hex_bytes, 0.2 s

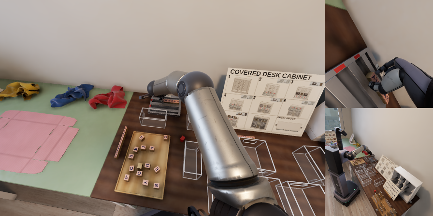R 3 575 566, 22 98 1, 11 -4 99, 15, tips 13 20 104, 13 58 105, 5 37 53, -8 36 47. Base. Head -20 49. Camera 611, 0 76 65, 100 0 0

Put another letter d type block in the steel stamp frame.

7917C1655800800800CB68008008008018148008007F98398007F2833800800800800800
